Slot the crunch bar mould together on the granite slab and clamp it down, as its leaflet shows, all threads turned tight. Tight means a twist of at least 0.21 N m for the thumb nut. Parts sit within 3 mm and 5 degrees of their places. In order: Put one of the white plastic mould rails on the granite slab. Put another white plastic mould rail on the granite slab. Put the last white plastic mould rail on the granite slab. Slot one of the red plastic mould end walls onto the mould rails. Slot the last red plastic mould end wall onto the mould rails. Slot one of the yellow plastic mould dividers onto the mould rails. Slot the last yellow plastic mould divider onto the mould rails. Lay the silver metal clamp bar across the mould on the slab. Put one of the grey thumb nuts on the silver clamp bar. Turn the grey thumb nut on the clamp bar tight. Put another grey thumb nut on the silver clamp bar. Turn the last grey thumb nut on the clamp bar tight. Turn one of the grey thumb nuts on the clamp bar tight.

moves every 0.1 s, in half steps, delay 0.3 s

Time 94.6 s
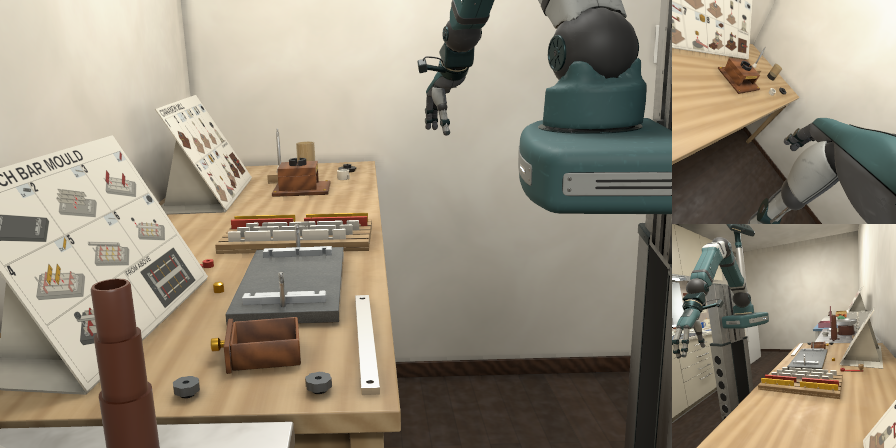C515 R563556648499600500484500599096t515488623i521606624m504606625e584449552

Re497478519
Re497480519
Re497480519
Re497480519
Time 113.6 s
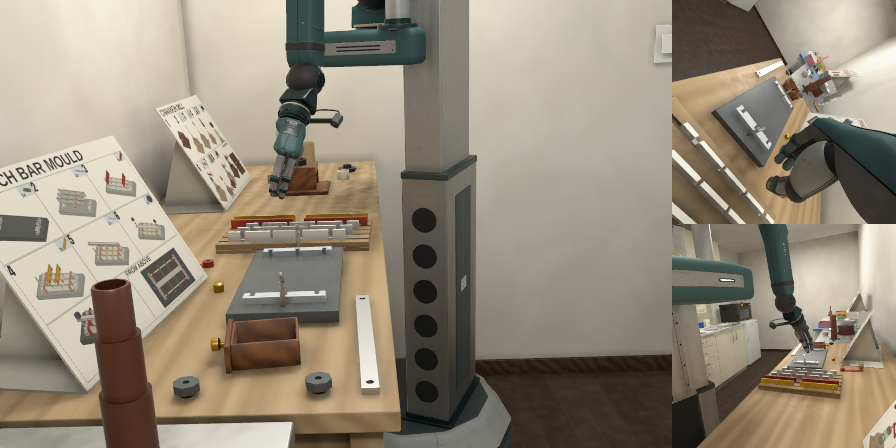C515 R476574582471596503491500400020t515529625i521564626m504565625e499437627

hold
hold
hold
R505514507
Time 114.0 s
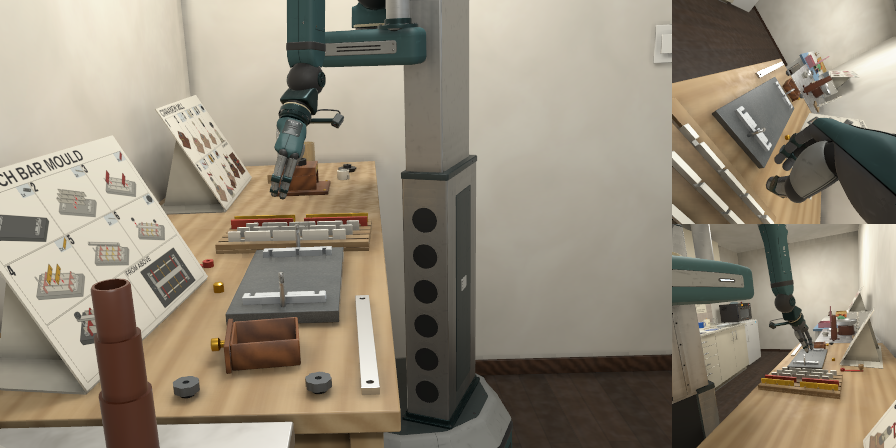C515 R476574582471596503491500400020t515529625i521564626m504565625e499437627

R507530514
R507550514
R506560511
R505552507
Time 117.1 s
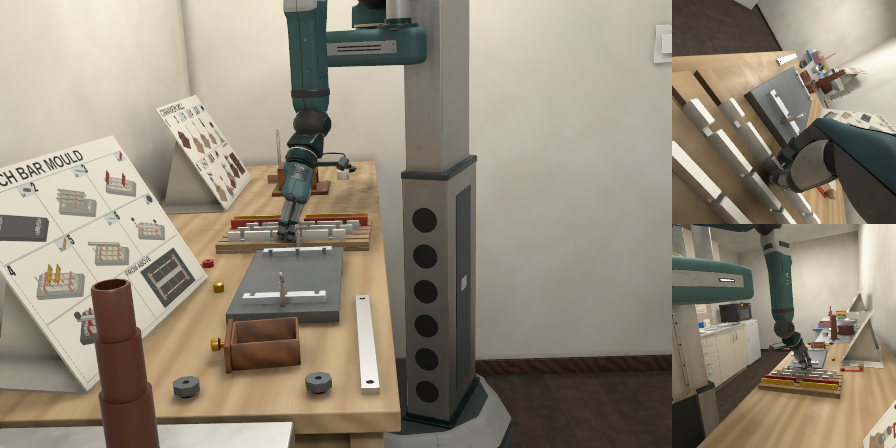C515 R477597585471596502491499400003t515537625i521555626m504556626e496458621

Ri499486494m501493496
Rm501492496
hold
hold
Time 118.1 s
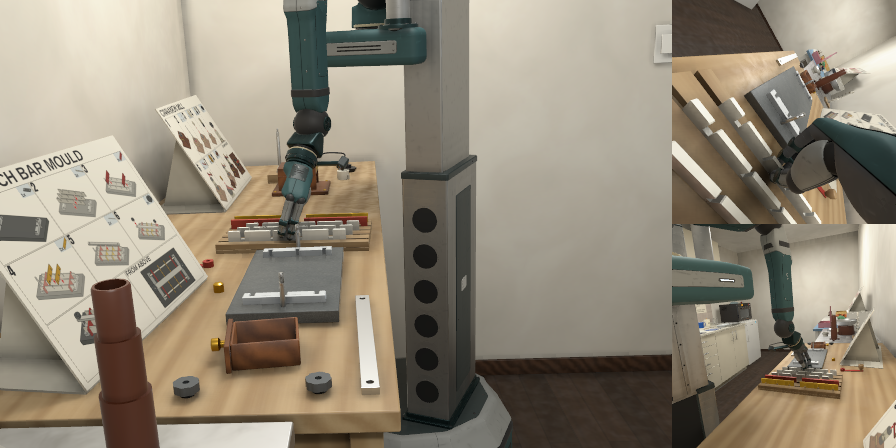C515 R477597585471596502491500400001t515540624i521555625m504556625e496457621

R493422481t502518493i499488495m500493497
R489434461499498502500t502520491i498487494
R481456433499494504500t502521491i498486494m501492496
R474476411498492506500
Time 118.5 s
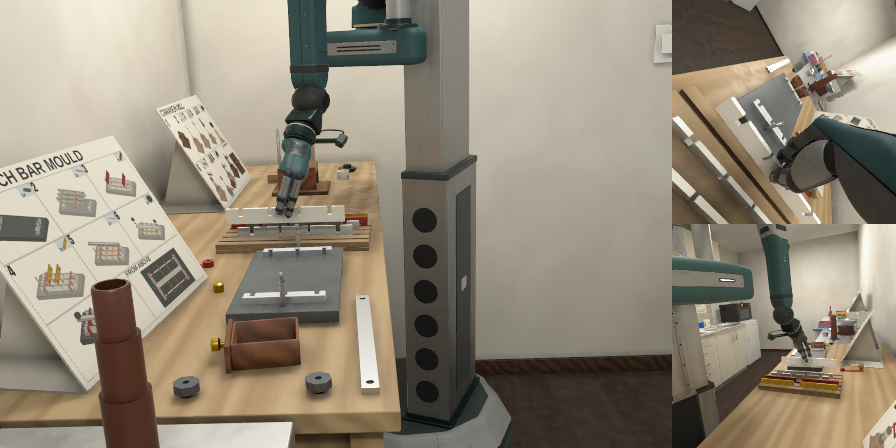C515 R477585585471596502491500400001t515540625i522555626m504556625e497444625

R472486404498492506500
R473488410498494506500
R480492429496496505500
R489494455497496503500
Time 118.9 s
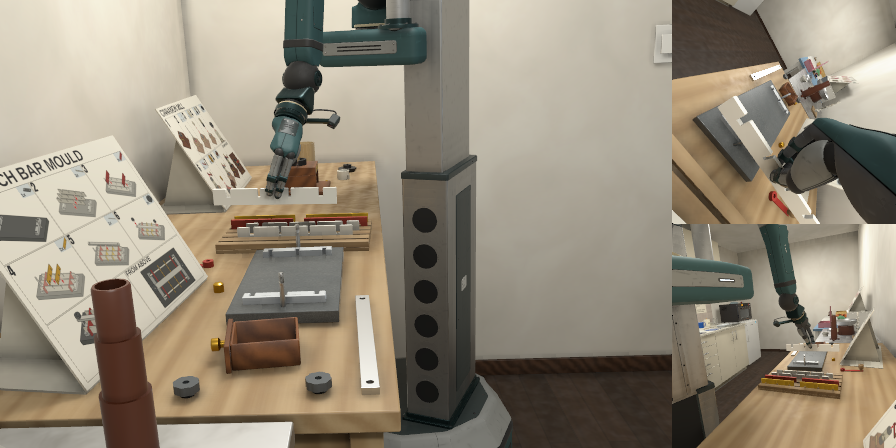C515 R473572571468595500495498400000t515540624i520555625m504555625e500439626

R497496479
Rt502518493i500488495m500494497
R500500500497500500500t501514495i500490497m500495498
hold
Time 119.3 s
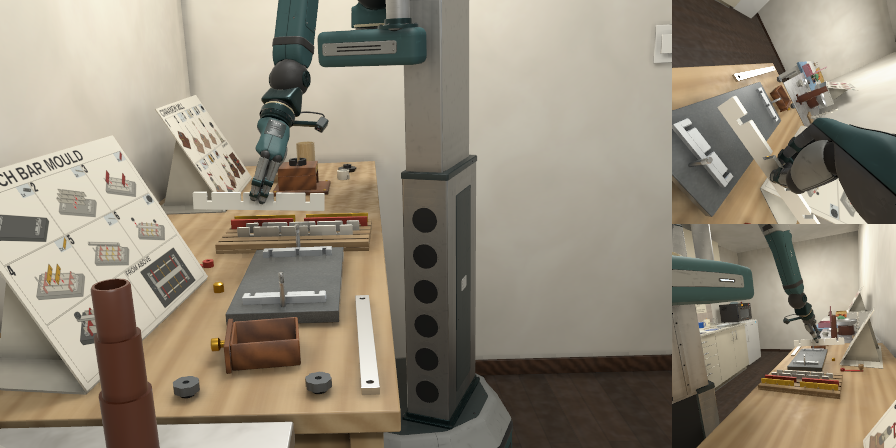C515 R468571555465594498499497400000t515540624i520555625m504555625e500443624

Ri499490496
Rm500494497
hold
hold
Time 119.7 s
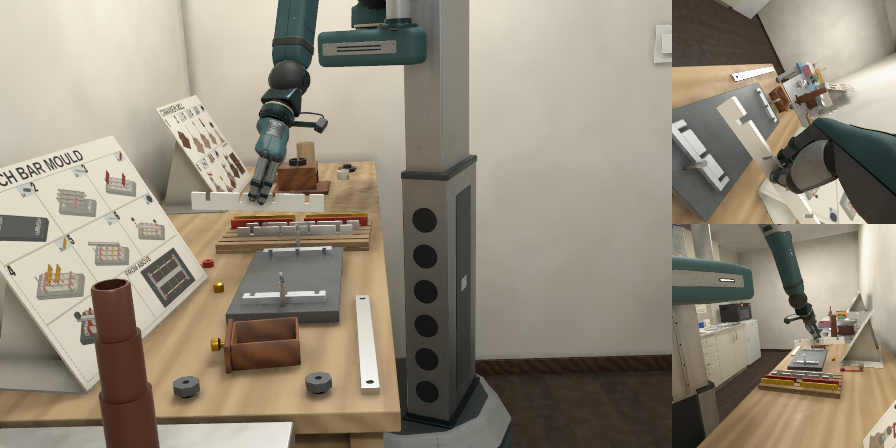C515 R468571554465594497499496400001t515540624i521555626m504556625e500444623

B498500498
B492500492
B483500484
B474501477
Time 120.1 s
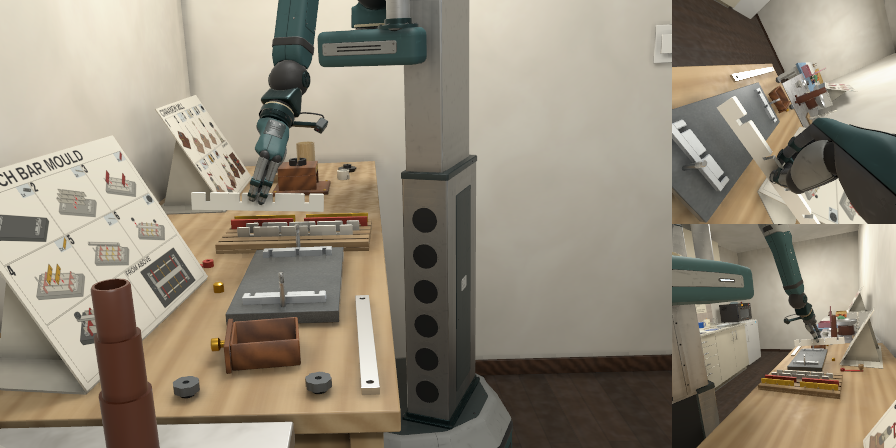C515 R468571554465594496499496400001t515539624i521555626m504555625e500444623

R503498500 B466501470
B458501464
B451502457
R500500500 B445502449
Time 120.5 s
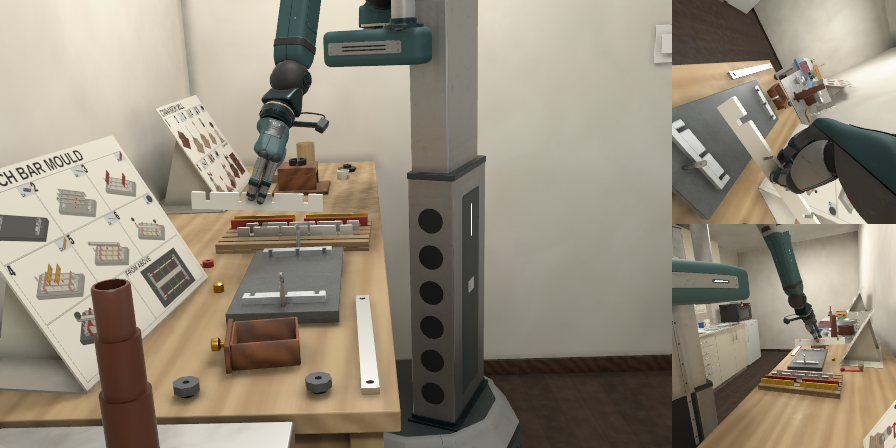C515 R468571555465594498496496400001t515539624i521555626m504555625e503444622

B440503446
R499500502500500500500 B436503442
B434504440
B433504438
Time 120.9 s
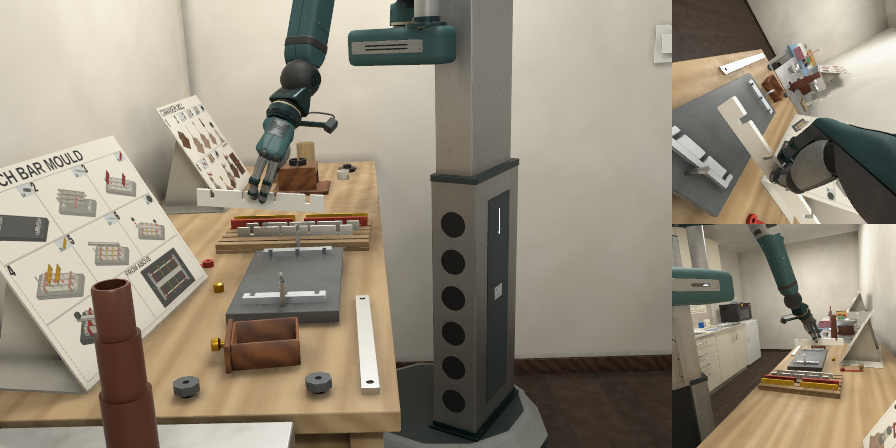C515 R469571556465594502483496401001t515539624i521555626m504555625e513444618

B432504438
B432504439
Rt501517494i499489496m501494497 B434504441
Rt501519493i499488495m501493497 B437504444
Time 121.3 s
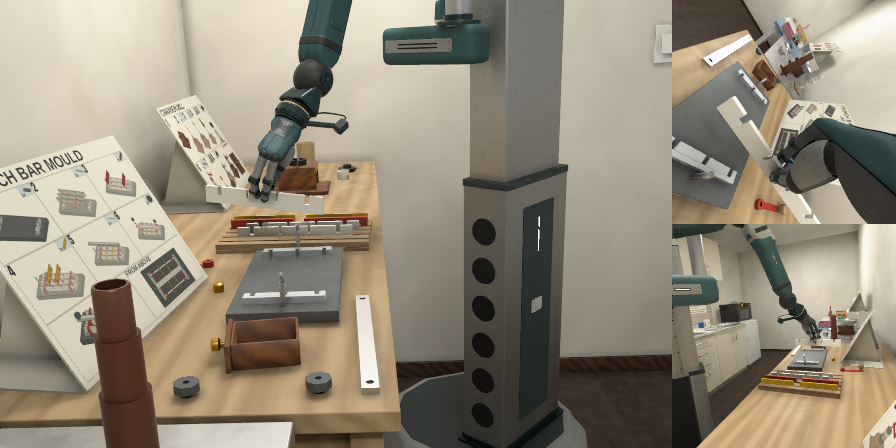C515 R470571558466594509463496407001t515539624i521555626m504555625e525444611

Rt502521491i499486494m501492496 B442503448
B448503453
R500498500 B454502458
B461502465
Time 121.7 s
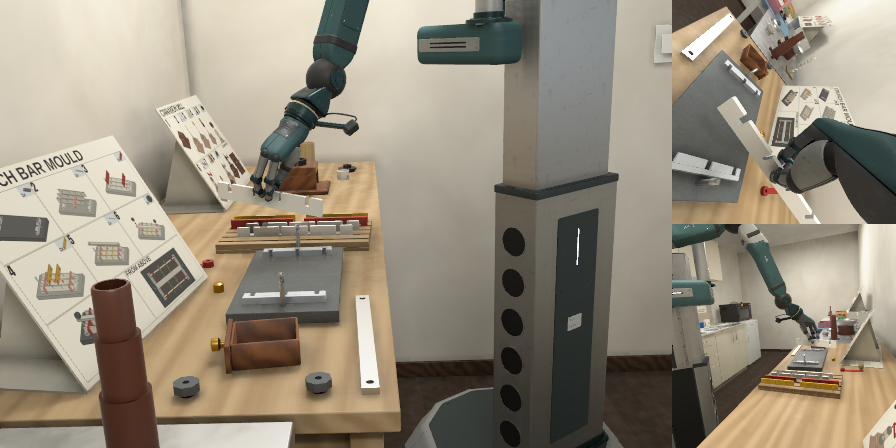C515 R472571559468594516447496416001t515540624i520555626m504555625e536444601

R500500500 B468501472
B477501480
B486501488
R500498500 B494501494
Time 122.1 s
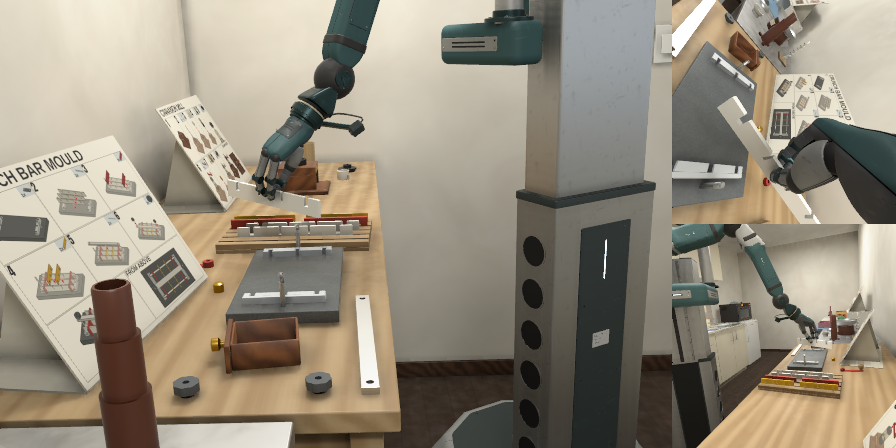C515 R474570560471594520436496423000t515540624i520555626m505555625e542444593

B496501495
B491501491
R500500500 B484501487
B477501484
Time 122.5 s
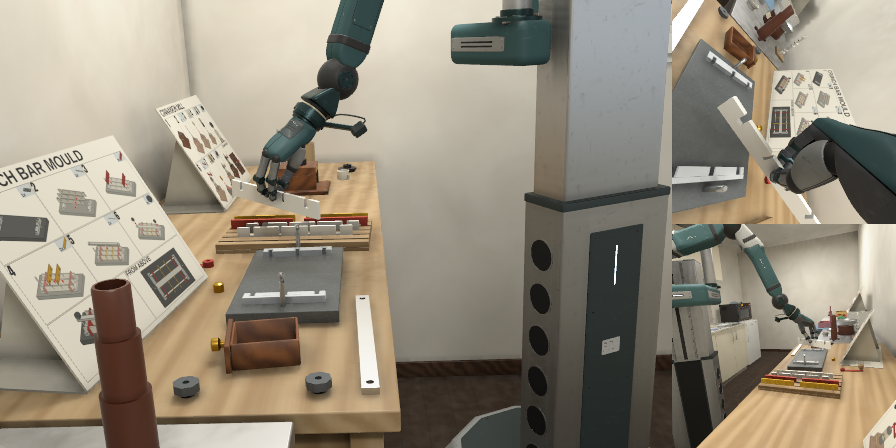C515 R475571559471594521433496426000t515540624i520555626m505555625e544444589

B470501481
B464501478
B458501473
B453502469
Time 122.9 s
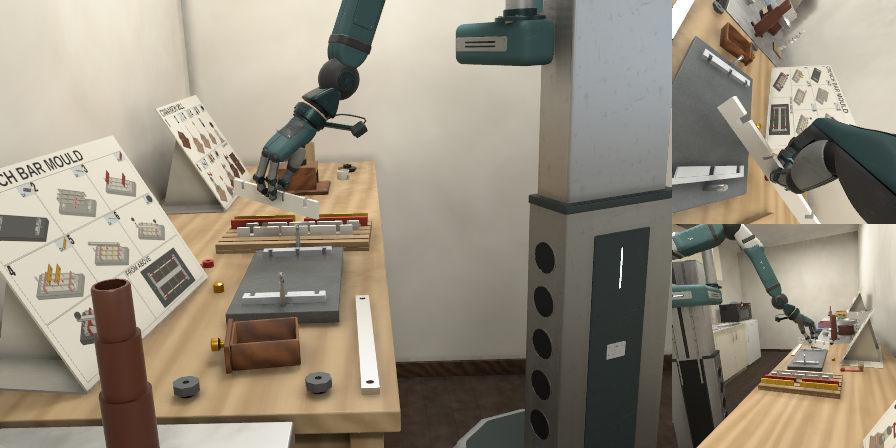C515 R475571559472594522430496429000t515540624i520555626m505555625e546444586

R502500501 B448502464
B443502462
B439502459
B436503456
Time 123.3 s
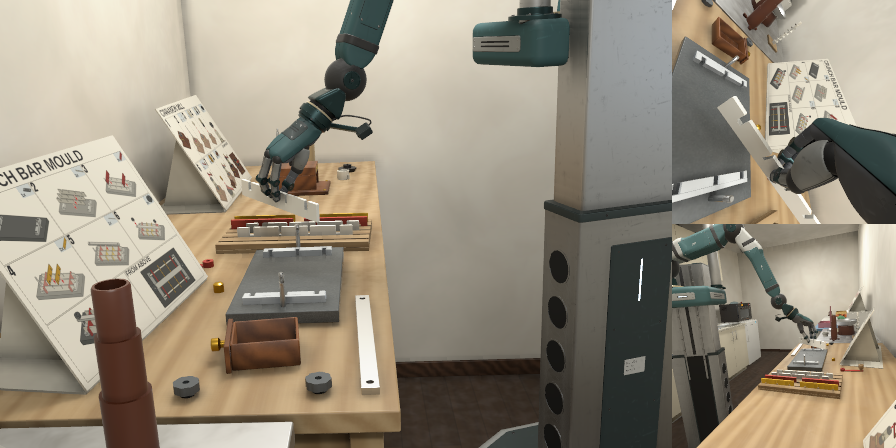C515 R477571556475594524424496436000t515540624i520555625m505555625e550444576

R500498500 B434503453
B431503452
B430503451
B429503451
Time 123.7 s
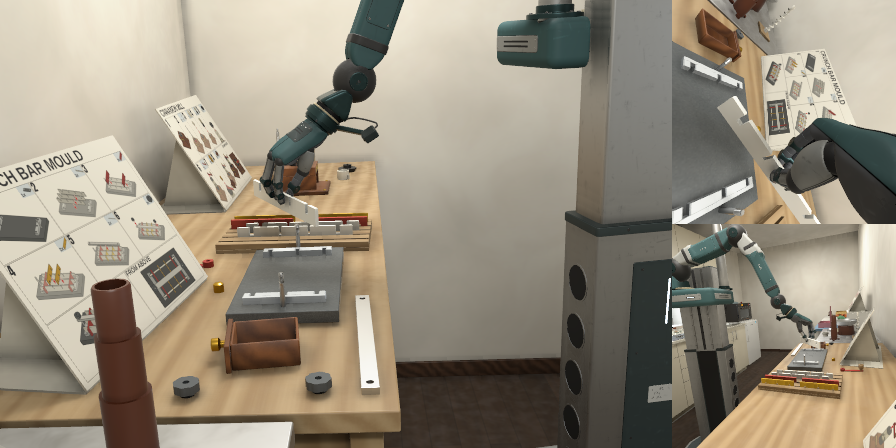C515 R480571551478594528416496447000t515540624i520555625m505555625e555444561

B429503450
B430503450
B431503451
B433503452
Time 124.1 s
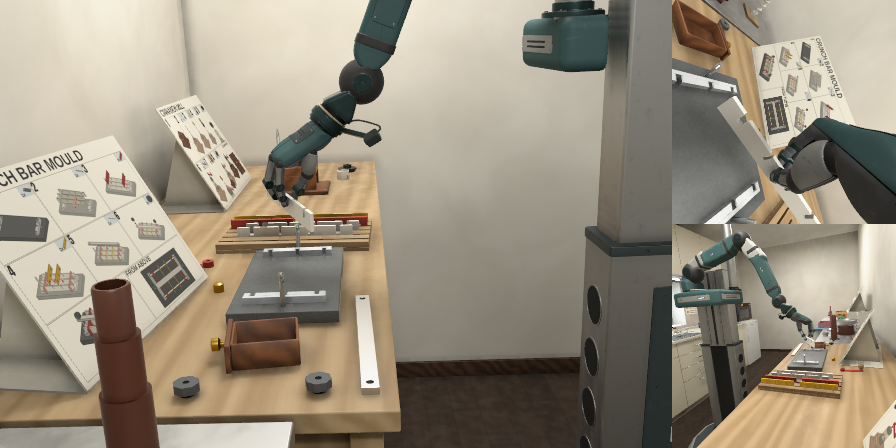C515 R482570544483594531408496460000t515540624i520555625m505555625e558444542

B436503454
B439503456
B443502459
B447502463
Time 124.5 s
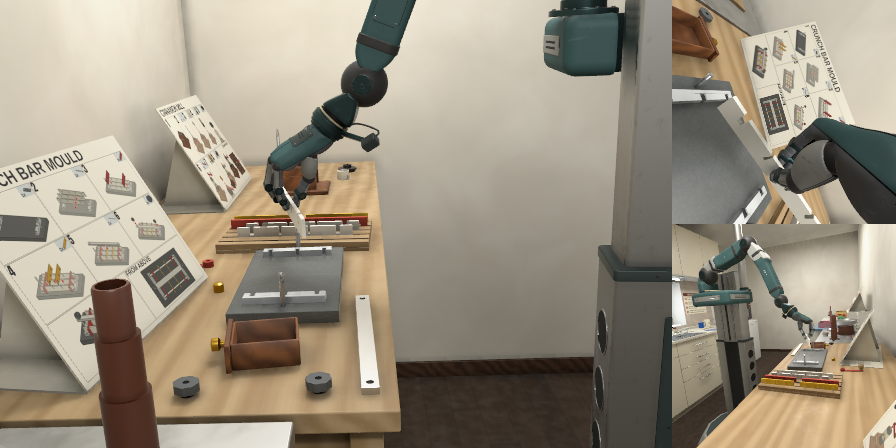C515 R483570537488594533403496475000t515540624i520555625m505555625e558444524

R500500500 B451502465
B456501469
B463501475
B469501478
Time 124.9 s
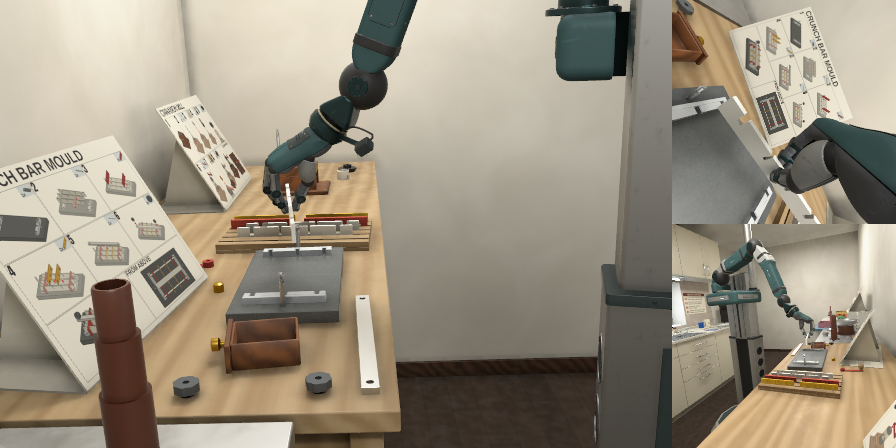C515 R483571532491594534401496487000t515540624i520555625m505555625e555444509

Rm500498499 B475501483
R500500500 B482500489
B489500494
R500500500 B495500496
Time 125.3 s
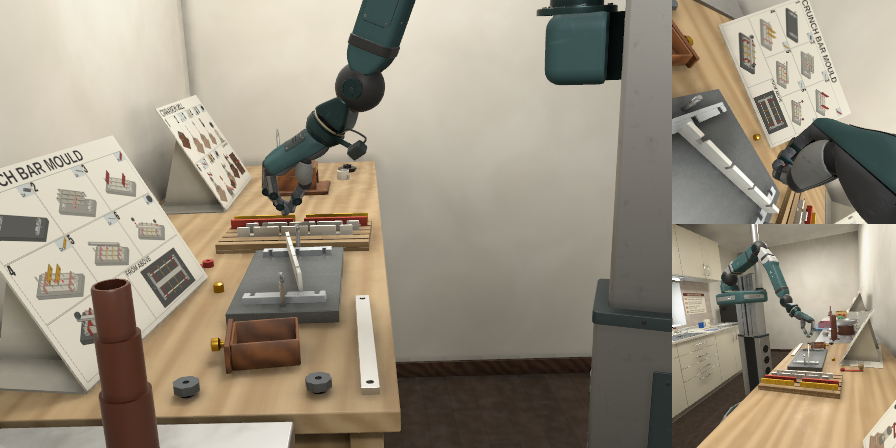C515 R483571528495594535400496497000t515545622i520553625m505551623e553444499

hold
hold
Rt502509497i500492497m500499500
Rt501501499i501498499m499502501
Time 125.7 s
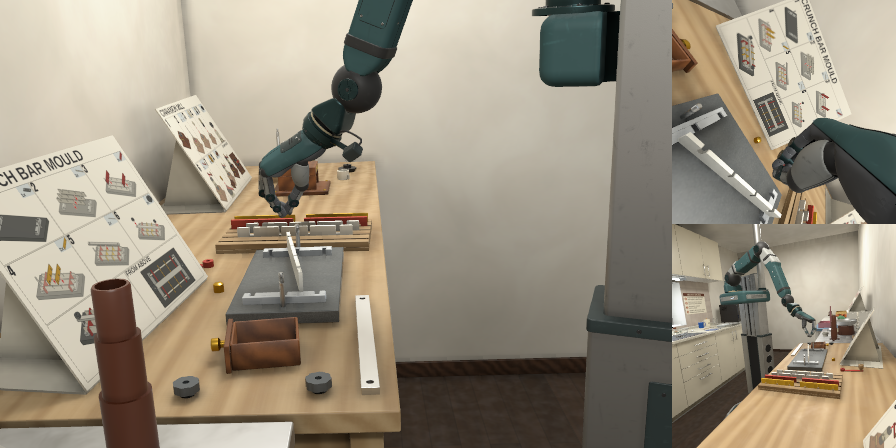C515 R482571526496594535400496499000t515545622i520553625m505551623e551444495

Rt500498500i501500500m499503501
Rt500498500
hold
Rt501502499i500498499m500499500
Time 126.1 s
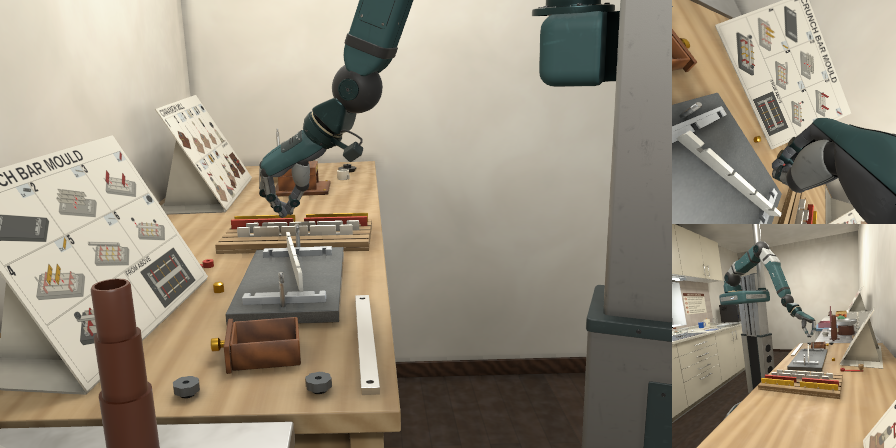C515 R482571526496594535400496499000t515545623i521553625m505552624e551444495

Rt500498501i500499501m500498501
Rt500492501i500504501m500506501
R502506501503498500500t500487502i500511501m500511501
R503514503507494498500i500510499
R505526504511488496500
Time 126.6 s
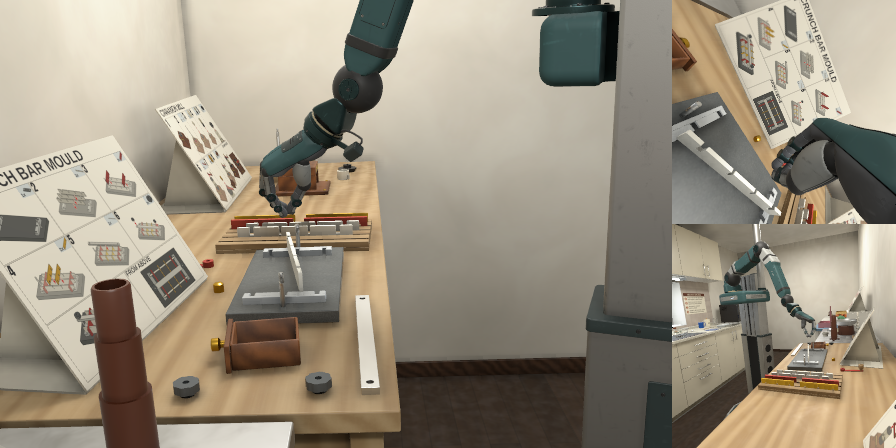C515 R482571527496594535400496499000t515542623i522553625m504554625e552444495

R506536508515484498500
R506540508515486498500
R505538504510490498500
R502528501
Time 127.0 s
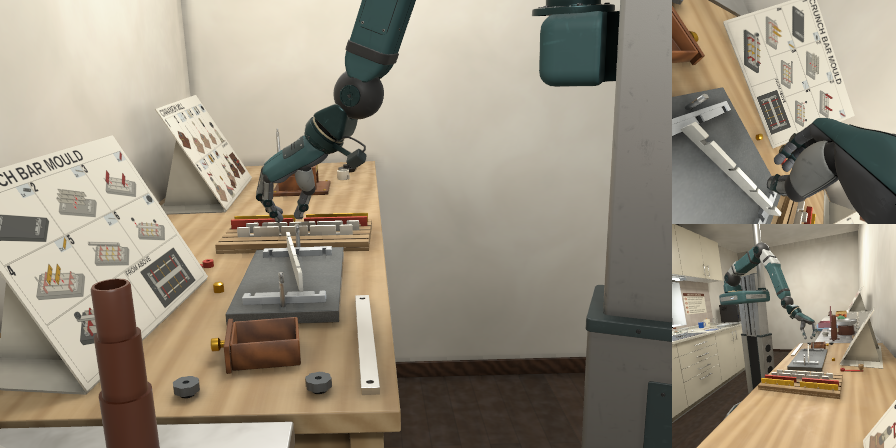C515 R482574527495592539400497494018t515530625i522563625m504564626e551446496

R502518501501498498500
hold
R501502498
hold
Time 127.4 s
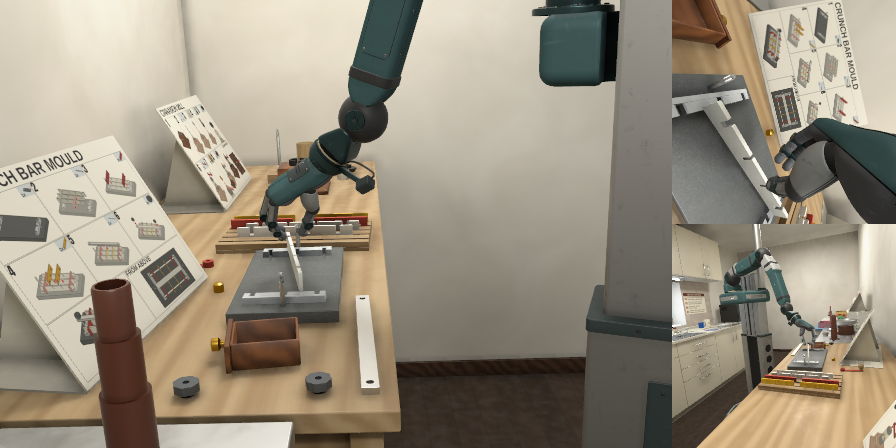C515 R483581529494589546401500487020t515529625i522564625m504564626e549453497

hold
hold
R500506500
R500516497502500501500
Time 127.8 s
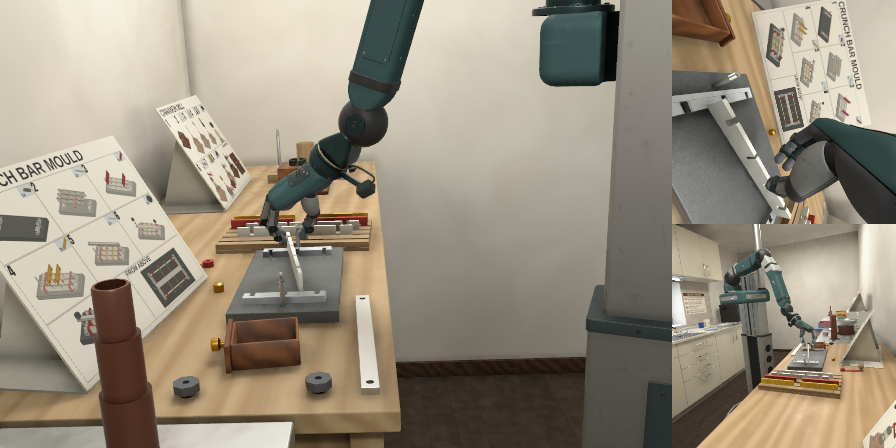C515 R483583529494589546401500486020t515529625i522564625m504564626e549454497

R500526497
R501532498
R500528500
R501522498500500500500
R501512498
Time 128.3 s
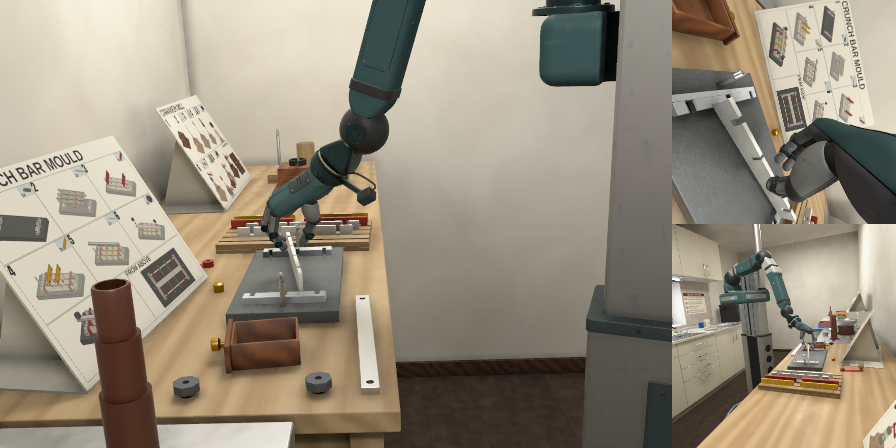C515 R483586528493588546401500486020t515529625i522564625m504564626e548457497

hold
hold
Rt500507500i500497501m500494500
hold
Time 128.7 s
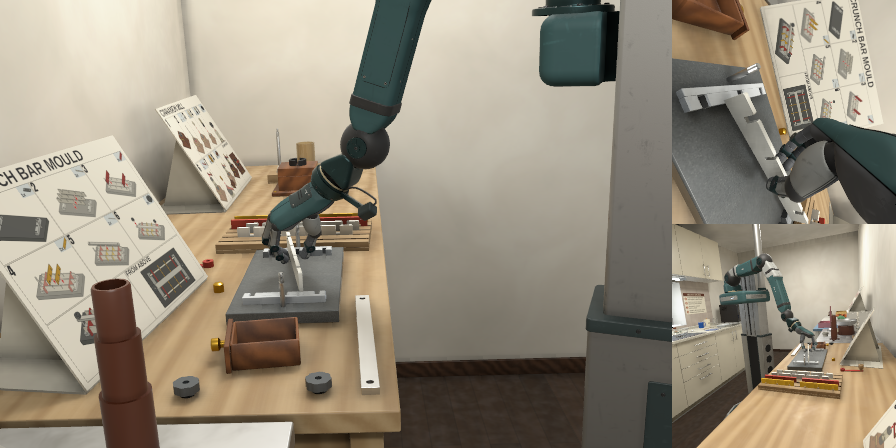C515 R483591528493588546401500486020t515529625i522564625m504564626e547462497

Ri500496500m500494499
Rt500506500i500494500m500494500
Rt500505500i500494500m500495500
Rt500506500i500494500m500495500
Rt500501499i499493499m500500499
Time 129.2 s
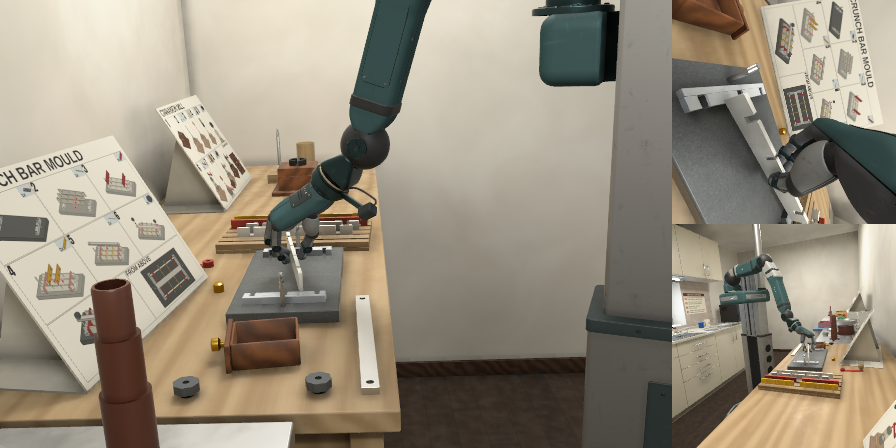C515 R483591528493588546401500486009t515535625i522561626m504559625e547462497

Rt501508497i499496498m500497498
Rt502516494i499492496m501495497
Rt503524491i499489495m501492497
Rt503524491i499487495
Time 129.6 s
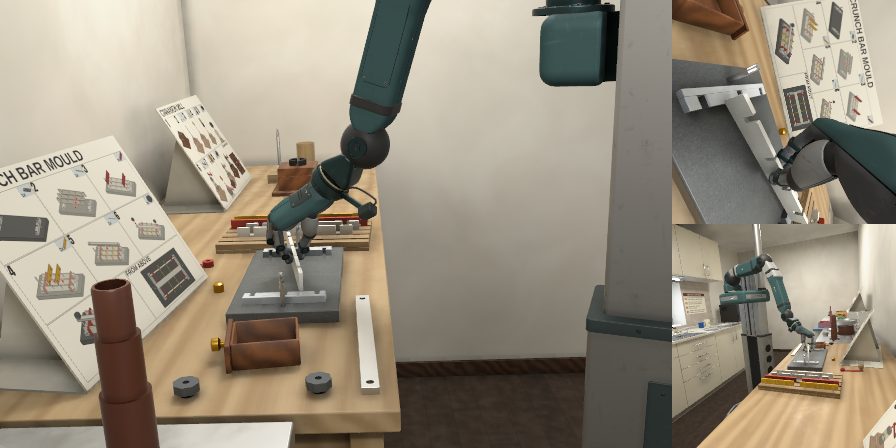C515 R483591528493588546401500486003t515538626i522556626m504555626e547462497

Rt502522491
Ri499486494m500491496
hold
hold
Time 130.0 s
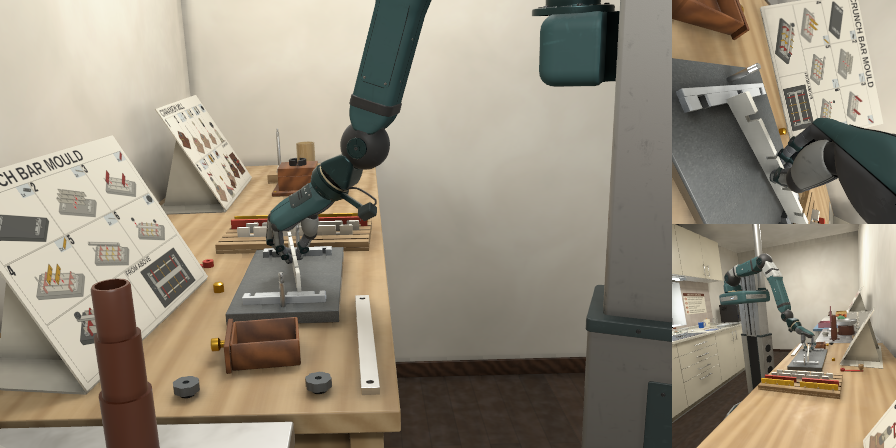C515 R483591528493588546401500486000t515540624i521556626m504556626e547462497

R500494500
R500488500
R500476500
R500464500
